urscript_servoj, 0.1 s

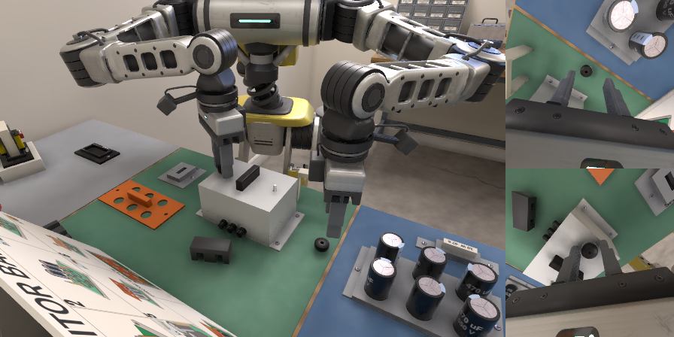R joints 80 15 -81 98 -99 98 134, 400 -1 100, 0 0 -100, -79 -61 0, 33. L joints 74 42 -74 93 -102 96 141, 482 208 78, 0 0 -100, 100 5 0, 46. Torso joints 387. Base. Camera 862 171 408, -82 -20 -54, -23 97 -2
servoj([1.3971, 0.2621, -1.4057, 1.7106, -1.7229, 1.7126, 2.3368]) # right
rq_move(179) # right
servoj([1.2911, 0.7365, -1.2828, 1.6204, -1.7784, 1.6762, 2.4624]) # left
rq_move(148) # left
set_torso([0.387])
set_base([0.000, 0.000, 0.0000])

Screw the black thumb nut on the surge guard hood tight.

servoj([1.4157, 0.2655, -1.4266, 1.7113, -1.7070, 1.6933, 1.8551]) # right
rq_move(163) # right
set_base([0.000, 0.000, -0.0001])
